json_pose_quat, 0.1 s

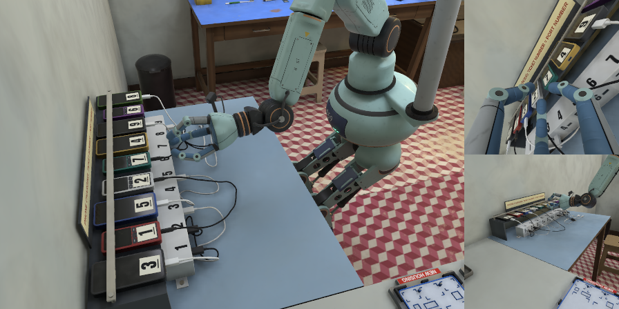R 634 275 149, 99 1 -13, -13 -1 -99, 27, tips 0 -21 147, 18 11 146, -19 11 147. Base. Camera 659 923 672, -18 -73 -66, -97 25 0
{"arm": {"position": [0.634, 0.275, 0.149], "rotation": [0.467, -0.538, 0.525, -0.465], "gripper": 0.027, "thumb": [0.000, -0.021, 0.147], "index": [0.018, 0.011, 0.146], "middle": [-0.019, 0.011, 0.147]}, "base": [0.000, 0.000, 0.000]}

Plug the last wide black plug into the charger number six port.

{"arm": {"position": [0.617, 0.275, 0.177], "rotation": [0.466, -0.538, 0.525, -0.465], "thumb": [0.000, -0.021, 0.146], "index": [0.018, 0.011, 0.147], "middle": [-0.018, 0.011, 0.147]}}
